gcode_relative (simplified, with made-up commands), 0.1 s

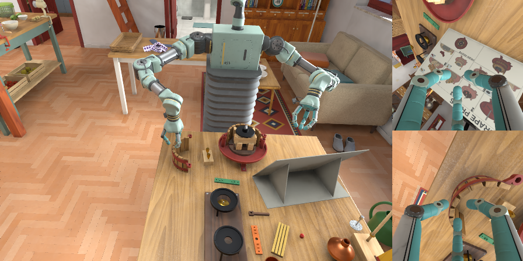R 502 -307 127, 0 0 -100, -5 100 0, 38, tips 0 -27 146, 23 14 147, -23 13 146. L 490 301 259, 56 -33 -76, -66 38 -65, 30, tips 0 23 146, 20 -12 147, -20 -12 146. Base. Camera 1449 -179 940, -79 -2 -61, -4 100 3

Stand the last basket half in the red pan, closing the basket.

T1 G91 G1 X0.0 Y-0.2 Z-3.6 A0.0 B0.0 C0.0 S37.7
